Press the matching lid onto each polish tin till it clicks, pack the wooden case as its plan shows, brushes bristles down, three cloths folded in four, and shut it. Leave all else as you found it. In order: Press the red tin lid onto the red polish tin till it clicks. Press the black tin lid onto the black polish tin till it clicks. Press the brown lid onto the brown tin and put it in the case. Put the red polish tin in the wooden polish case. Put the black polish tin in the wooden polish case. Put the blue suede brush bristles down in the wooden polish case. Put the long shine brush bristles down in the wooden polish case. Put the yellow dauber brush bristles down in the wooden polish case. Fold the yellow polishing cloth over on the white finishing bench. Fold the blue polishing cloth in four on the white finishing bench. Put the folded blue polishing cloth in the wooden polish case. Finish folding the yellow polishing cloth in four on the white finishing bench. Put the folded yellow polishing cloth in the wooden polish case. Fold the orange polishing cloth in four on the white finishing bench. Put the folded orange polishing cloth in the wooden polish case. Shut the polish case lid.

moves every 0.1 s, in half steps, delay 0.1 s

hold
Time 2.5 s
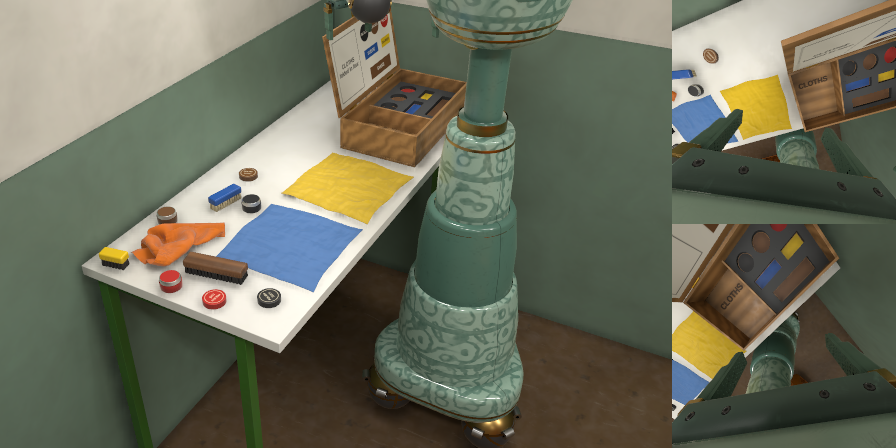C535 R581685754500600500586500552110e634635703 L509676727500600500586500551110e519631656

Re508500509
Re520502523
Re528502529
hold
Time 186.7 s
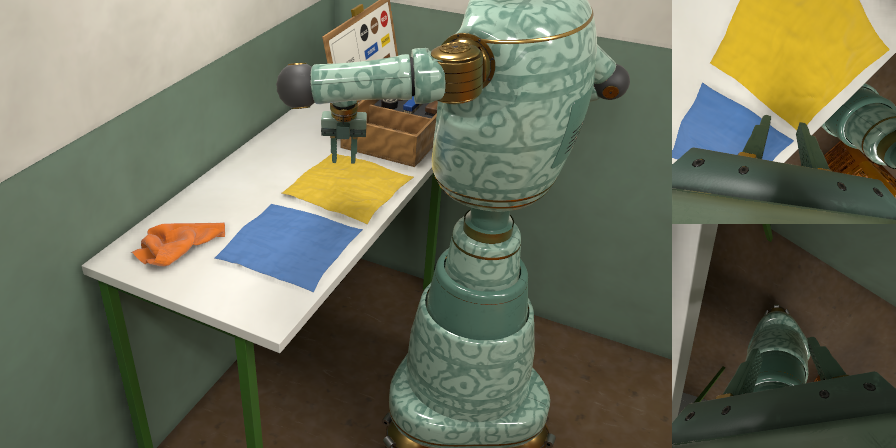C535 R608764710500600500598500521064e677694691 L505735655500600501600500495037e483654592

hold
hold
hold
hold
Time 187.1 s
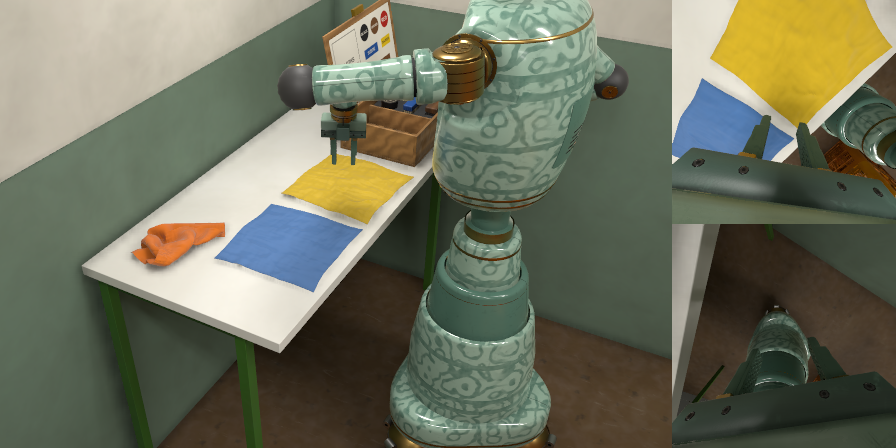C535 R608764710500600500598500521064e677694691 L505735656500600500600500495037e483654592

hold
R490498497500496500500 L499500502
R478496492500492500496 L496502502500502500500
R456492484500484500500 L492506503500504500500
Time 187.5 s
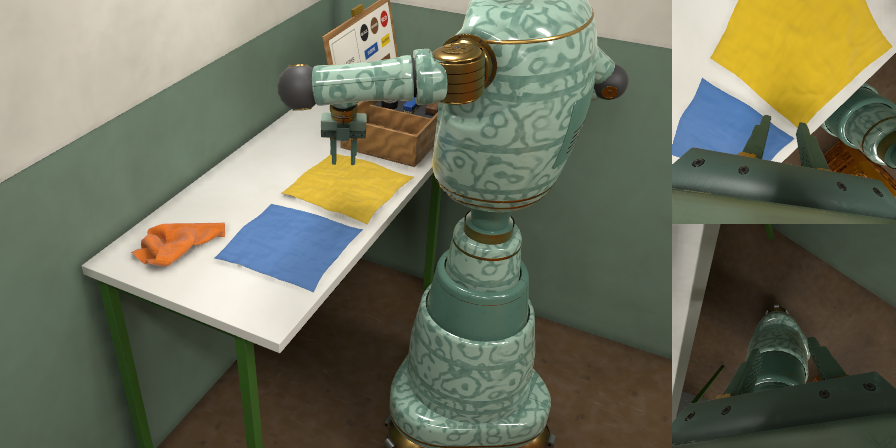C535 R606764709500600500597500524060e675696691 L505736656500600500600500494037e483654592

R437488478500478500496 L486508507500506500500
R420486471500472500500 L482508508500506500500
R409484467500468500496 L482510508500506500500
R405482466500466500500 L482510508500508500500
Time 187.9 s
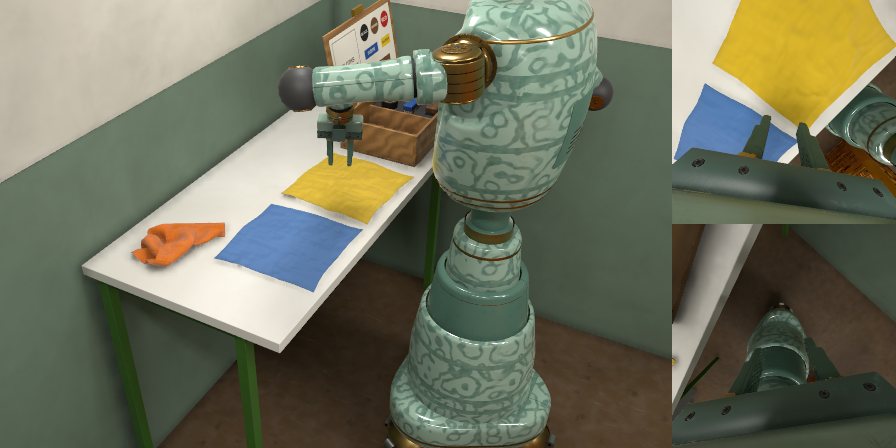C535 R593762704500600500592500539052e662708691 L502737657500600500600500490037e483656593

R402482467500466500497 L481512510500508500500
R411484474500466500500 L481510510500508500500
R420486479498464499500 L479510509500508500500
R434488488497462500500 L479510509502508501500
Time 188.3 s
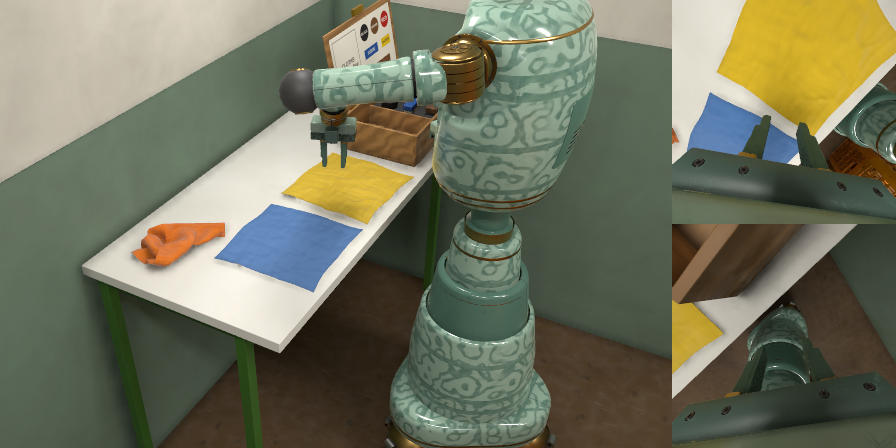C535 R574758698500600501580499561049e642718687 L498740659501600500599499485037e483657594

R440490493499460502497e438518518 L481510510502508501500
R444492497500460500500 L481510510500508500500
R444490497500460500500 L481510510500506500500
R444490497499460502500 L481512510500506500500
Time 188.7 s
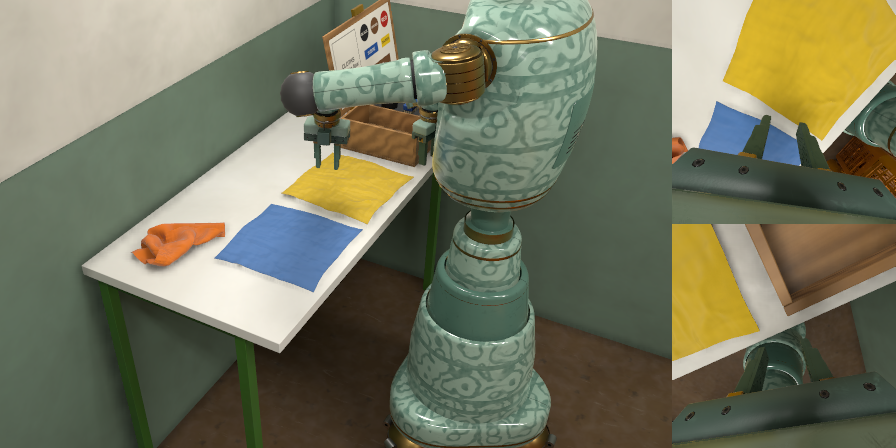C535 R561756697501600500559500581046e629721690 L494742661501600500598499479037e484659595

R444490497499462502497 L482510508500508500500
R446490499500462500500 L484510510500508500500
R444490497500460500500 L481510510502508501500
R444490497500460500500e444500529 L481510510502508501500
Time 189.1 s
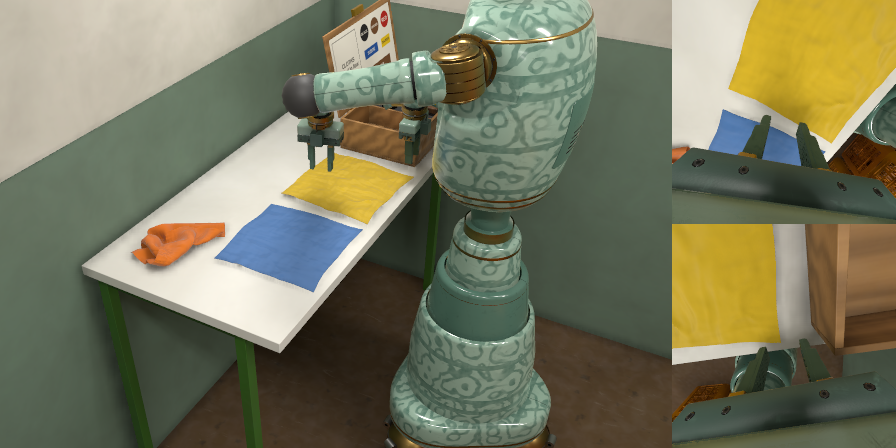C535 R549754696500600500533500594043e616722692 L490744663501600500597499474037e484661597

R444492497499462502497e446496533 L481510510500508500500
R445492503499462502500 L481510510500506500500
R445492506499460502500 L481510510499506502500
R447494513500460500500 L479510509500508503500
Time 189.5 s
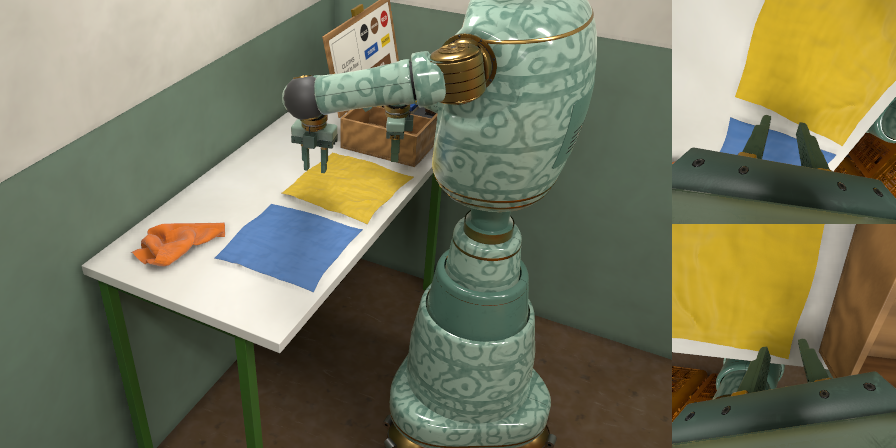C535 R538753696500600500505500600040e605721699 L486747666501600500595499469037e485663599

R449498517500460500500 L481510510500508500500
R451502524499462502500 L482512508500508500500
R451502529499462502500 L482510508500508500500
R451502532500460503500 L481510510502508501500
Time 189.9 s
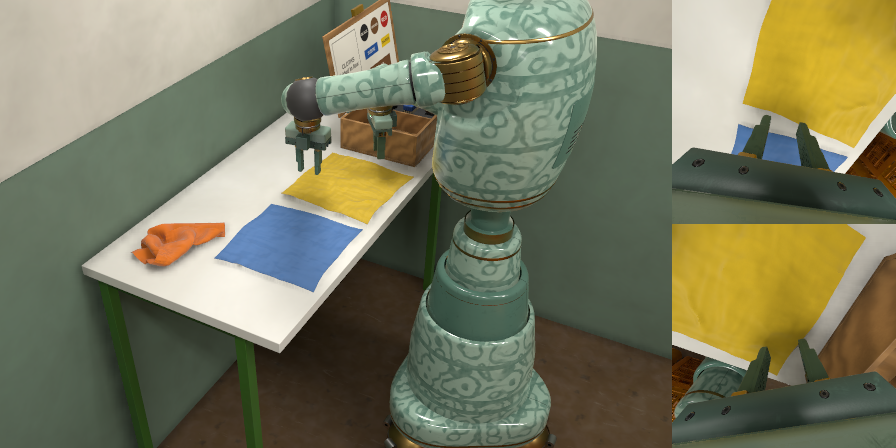C535 R527753700501600500477500597040e595718708 L482749667500600500593500463037e486666602

R453504531500460503500 L481510510502506501500
R453504533499460502500 L482510508500506500500
R453504533499460502497 L481510510500508500500
R451504532499460502500 L481510510500508500500
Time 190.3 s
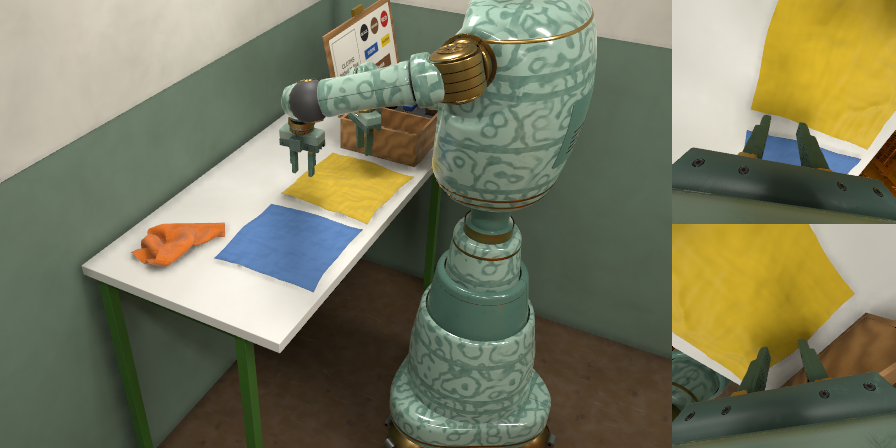C535 R515754708500600500446501584037e586712715 L477752670500600500591500458037e488668604

R453504531502462501500 L481510510500508500500
R451502532502460501500 L481510510502508501500
R453502531499460502500 L482510508502508501500
R457504529499464502500 L485510508500506500500
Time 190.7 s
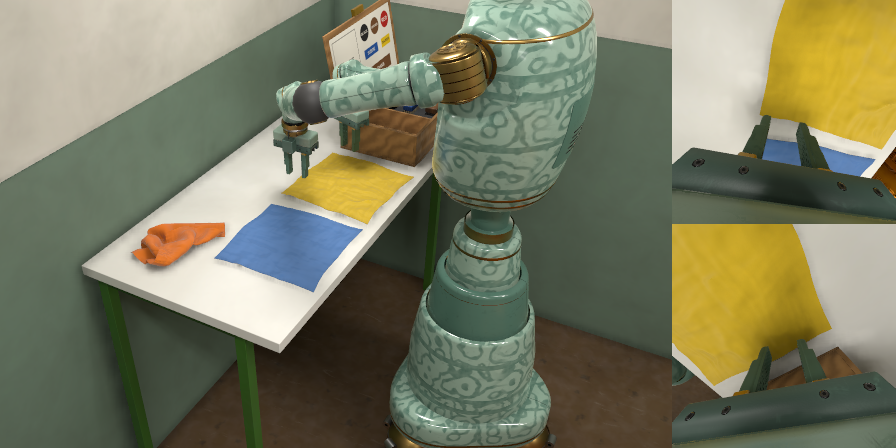C535 R506755714501600500427500569037e577706720 L474754672500600500588500453037e489670607

R464504524500470503500 L486508507500504500500
R473500516502478501500 L490504505500504500500
R484500510500486500500 L493502502
hold
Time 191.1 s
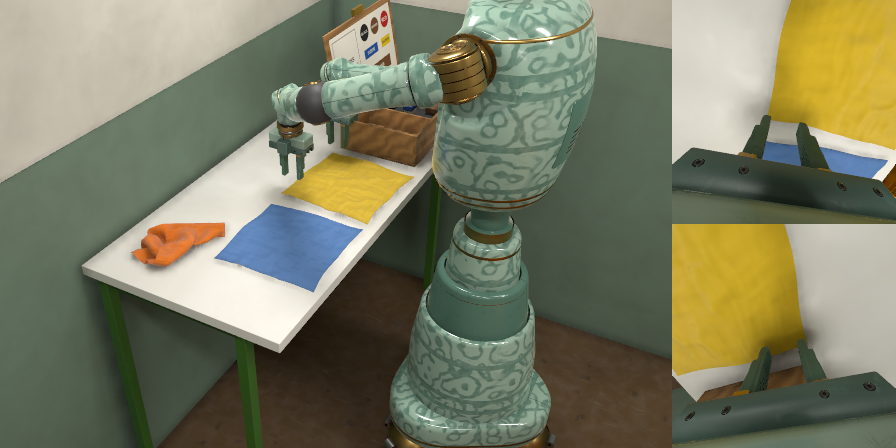C535 R499756719501600500415501552037e571701721 L471755673501600500587499450037e491671610

hold
hold
hold
R500502500 L500504500
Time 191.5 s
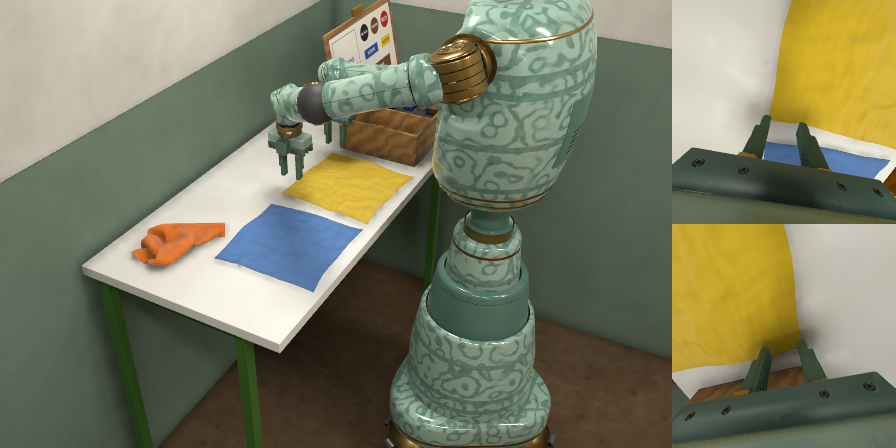C535 R499756719500600500415500552037e571701721 L470755673501600500587500450037e491671610

R500506500 L502508501
R502514501502498501500 L503516500
R503522503 L503522500500500503500
R503528503 L504528498
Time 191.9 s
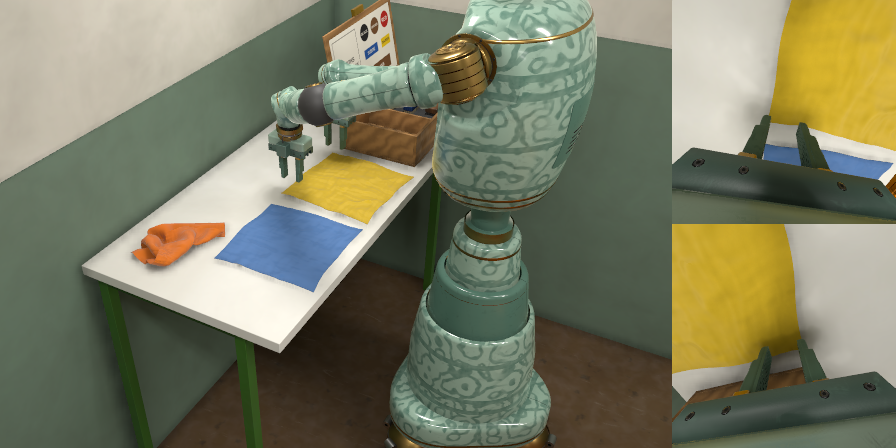C535 R499759719500600500414500551037e572701721 L471759673500600500587500450037e492673611

R502530504500498500500 L506532500
R502530504 L504532498500498500500
R502526504 L503526500
R502518501 L503518500
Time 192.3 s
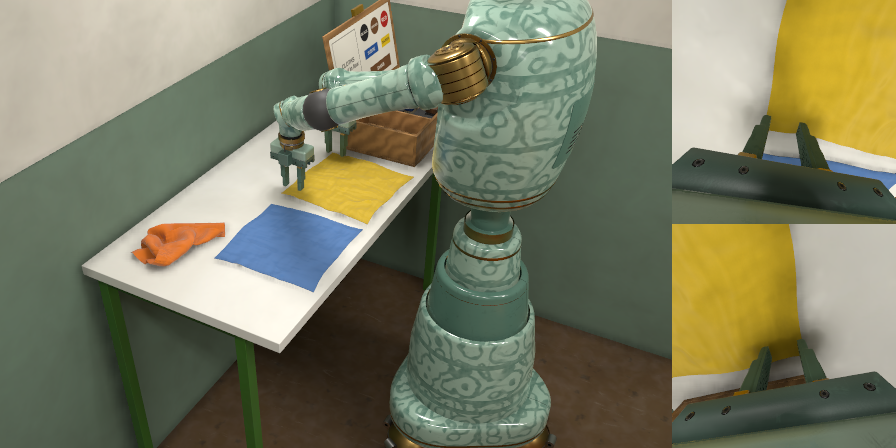C535 R499765720500600500414500551037e571701720 L471765673500600500587500451037e495677613

R502510501 L503510500
hold
R501500498
L500500500
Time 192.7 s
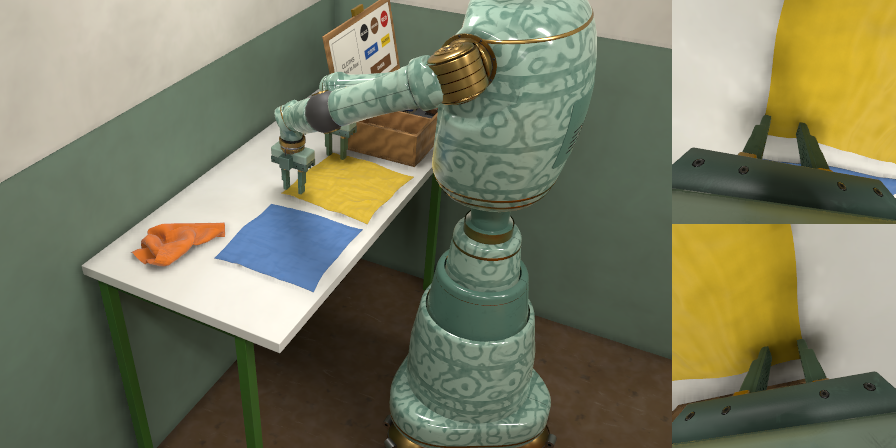C535 R499766720500600500414500550037e571701720 L472767673500600500587500451037e495678613

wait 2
R500500500
R500502500 L501500498
R500504500 L501504498
R501506498 L501506498
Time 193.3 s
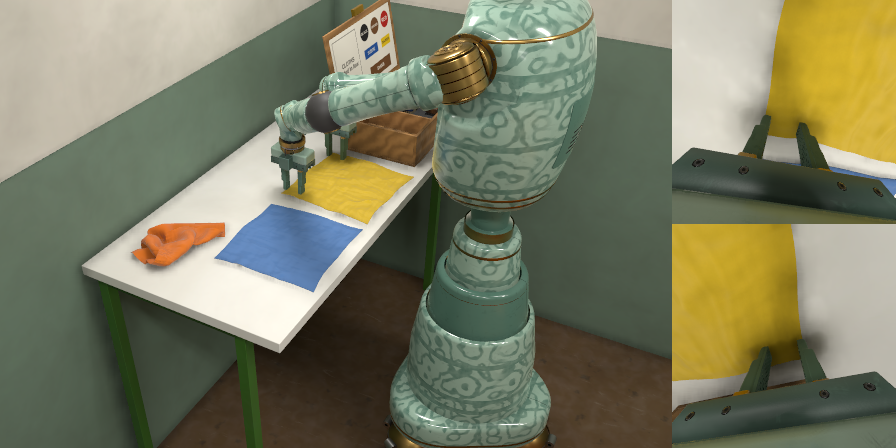C535 R499767720500600500414500550037e571701720 L472767673500600500587500451037e495678613

R501506498 L502506501
R501506498 L500504500
R500506500 L500504500
R500506500 L500504500
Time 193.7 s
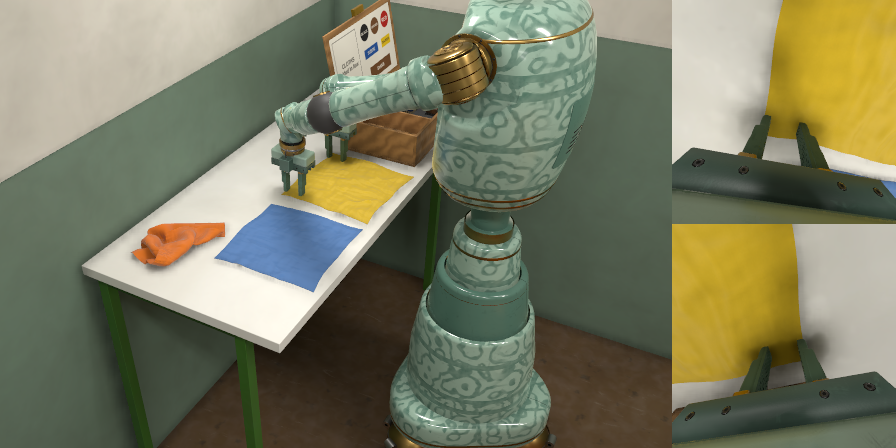C535 R499769720500600500414500551037e571701719 L472768673500600500587500451037e496679614

R500504500500498500497 L502506501
R502506501 L500506500
R501506498500500500500 L500506500500500500497
hold
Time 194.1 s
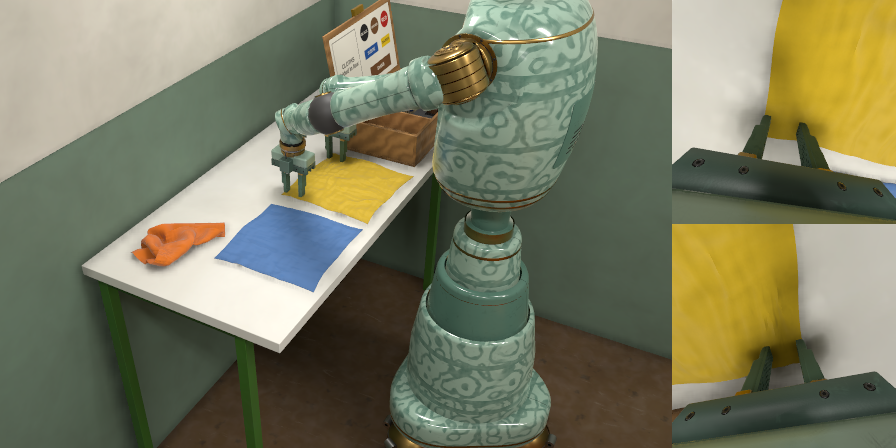C535 R499769720500600501413499550034e571701719 L472769673500600500587500451034e497680615

hold
hold
R503506500500500500503
hold
L500506497500498500503
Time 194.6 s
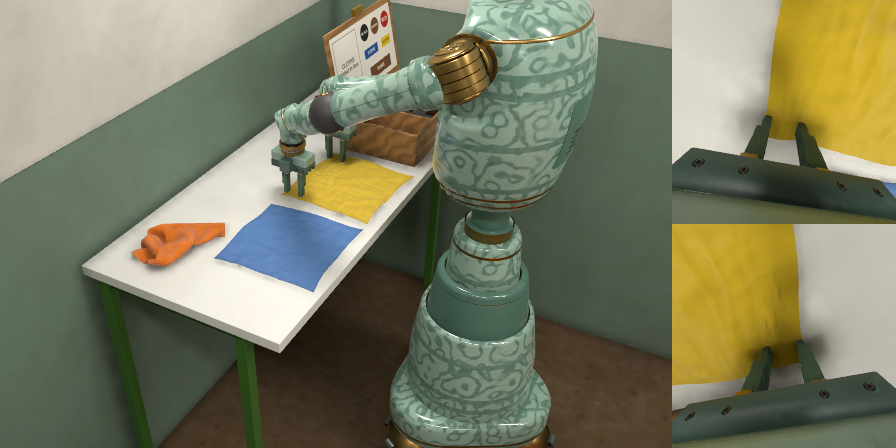C535 R499769720499600501413499550037e571701719 L472769673500600500587500451034e497680615

R502506501498500499497
L501506498500500500497
hold
R503506500500500500497 L500506500500500500497
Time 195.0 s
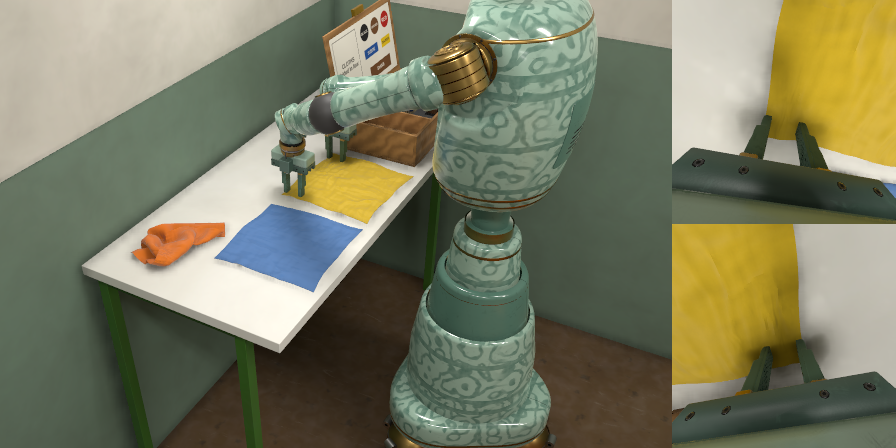C535 R499769720499600500413499550034e571701719 L472769673500600500587500451034e497680615

hold
hold
hold
R502506501500500500496 L500504497500500500496
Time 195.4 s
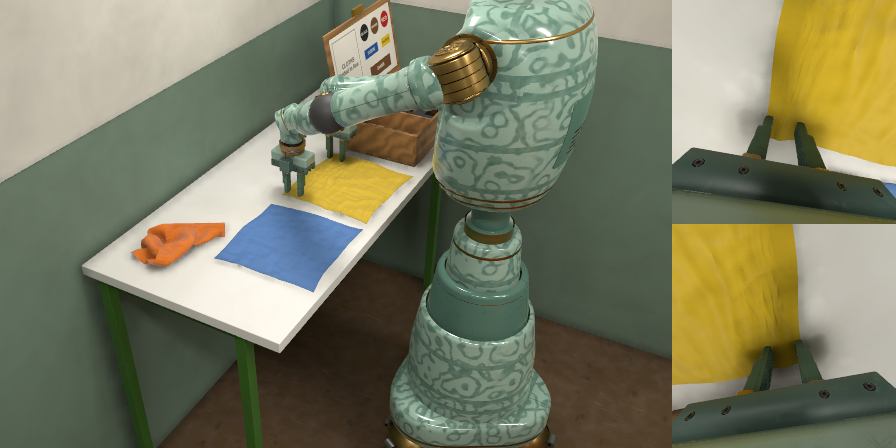C535 R499769720499600500413499550031e571701719 L472769673500600500587500451031e497680615

hold
hold
R503506500 L500506500
R503506500500500497496 L500506500500500500496
hold
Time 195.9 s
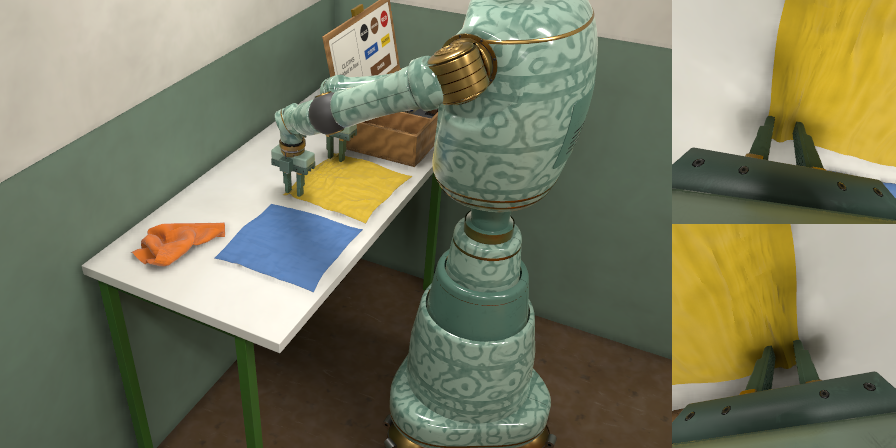C535 R499769720499600500413499550023e571701719 L472769673500600500587500451023e497680615

R500506500500500500500
hold
R502506501500500500496 L500506497500500500495
hold
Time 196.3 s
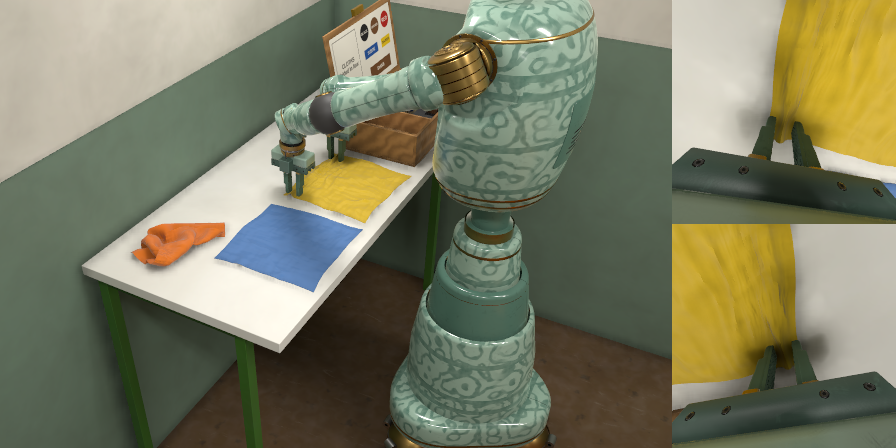C535 R499769720499600500413499550019e571701719 L472769674500600500587500451018e497680615

hold
hold
R503506500500500500496 L500504497500500500497
hold
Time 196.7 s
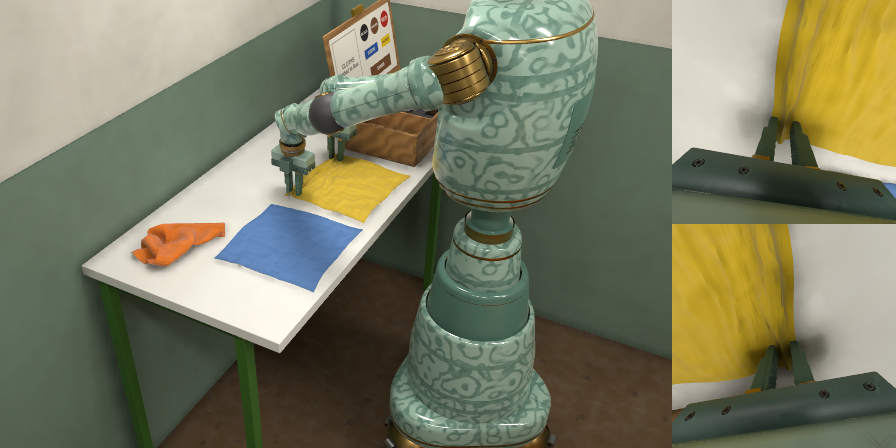C535 R499769720499600500413499550015e571701719 L472769673500600500587500451016e497680615

L500506500
hold
R502506501498500499495 L500506497500500500495
hold
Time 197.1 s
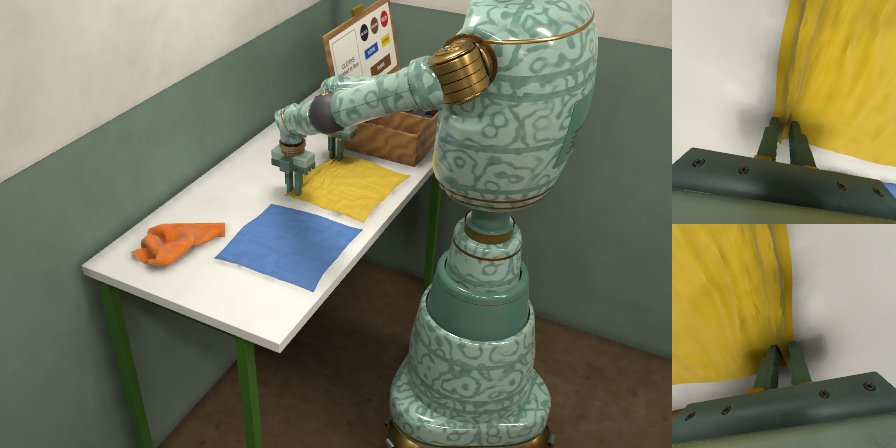C535 R499769720499600500413499550010e571701719 L472769673500600500587500451011e497680615

hold
hold
R503506500501500498495 L500504497500498500495
R503506500501500498495 L500506497500498500495
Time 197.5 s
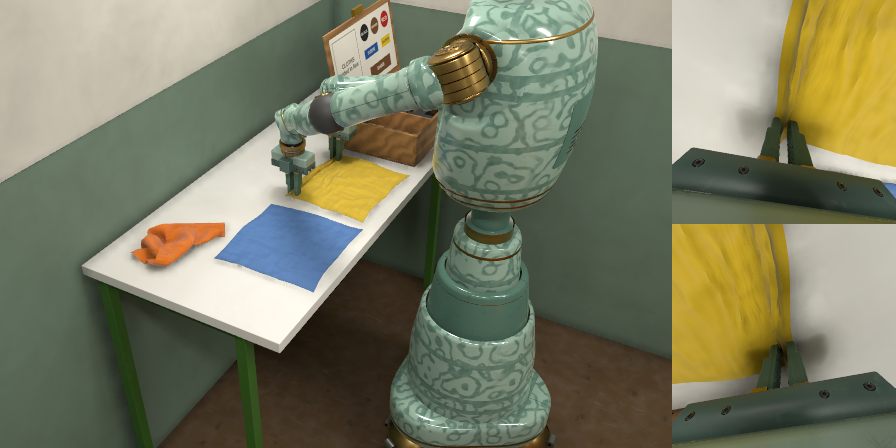C535 R499769720499600500413499550003e571701719 L472769673500600500587501451003e497680614

hold
hold
hold
hold
hold
hold
hold
hold
hold
hold
L501504498
hold
L500506497
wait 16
R503508500
hold
R503506500
hold
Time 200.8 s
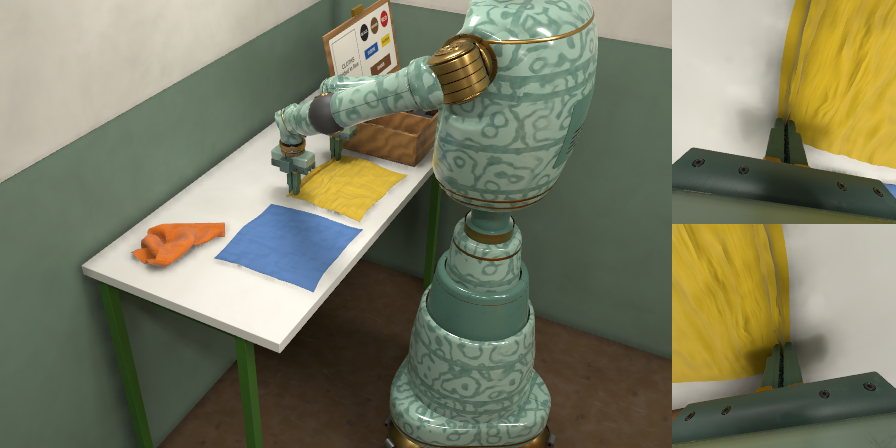C535 R499769720500600500413499550003e571701719 L472769673500600501587501451003e497680614

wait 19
R503502500500502500500 L501500498499500502500
R504496498500502503500 L503494497500500503500
R505484497503500505500 L503482497503500505500
R508472497506500508500 L505470497505500510500
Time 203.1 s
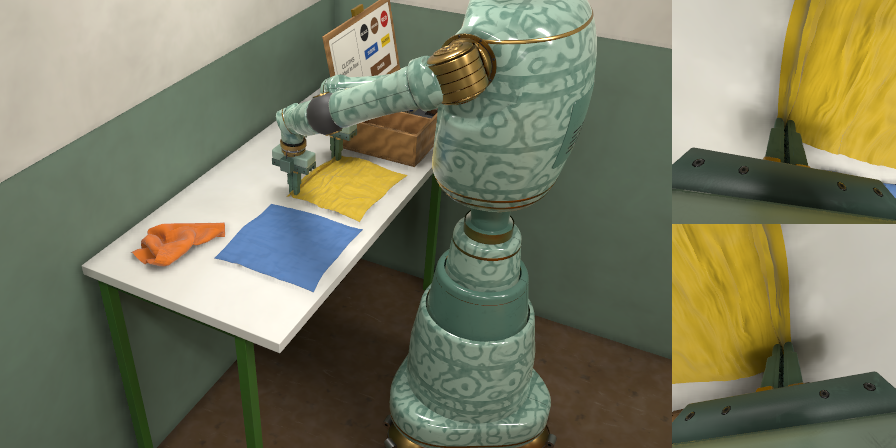C535 R499767720497600501413497550003e573703720 L472768673498600501587503451003e495678612

R512464495508500509500 L509462492507500511500
R516460490508502512500 L515460489508502512500
R522462487508502512500 L519462487508502512500
R524466484508500512500 L524466484508500512500
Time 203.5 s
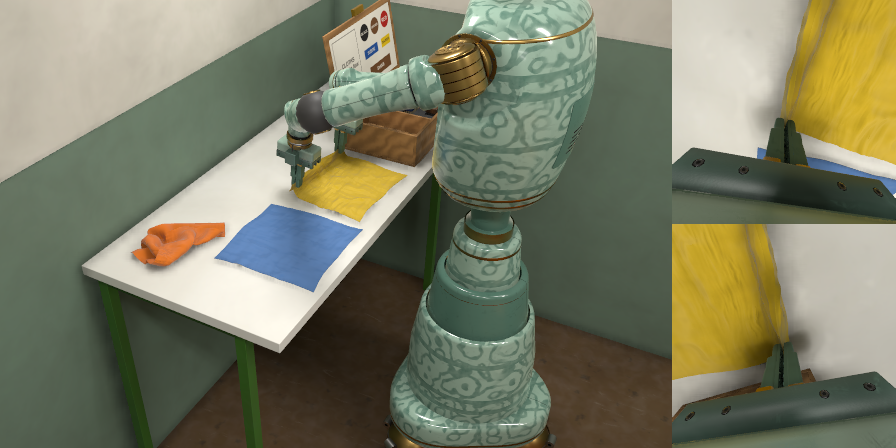C535 R503759718489599507415487550003e581707722 L475760671489599507586513451003e489673603

R528470482508500512500 L528468482508500512500
R530474481508500512500 L530472481508500512500
R531478479508500509500 L531478479508500509500
R534482479508500509500 L532482478507500511500
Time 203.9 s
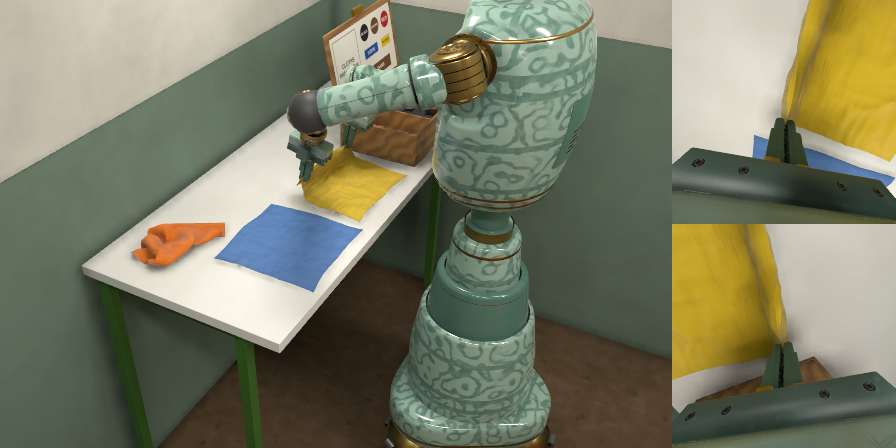C535 R509753714480597513416476549003e590710723 L482753667480597513585524453003e487670595

R535486477507500511500 L532484478507500511500
R536488476507502511500 L535488477507500511500
R536492476508502509500 L536492476507500511500e497498479
R536496476508500509500 L536496476507500511500
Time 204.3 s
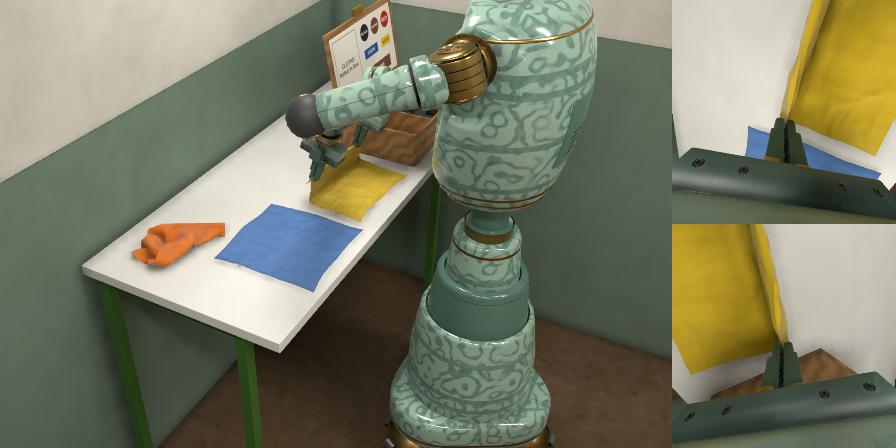C535 R516751709473595518419468549003e598714722 L488751662473595517583532454003e486669589

R536498476507500511500 L535498477505502510500
R536500476507500511500 L536502476505502510500
R535504475507500511500 L536506476507500511500
R535510475508500509500 L536510476507500511500
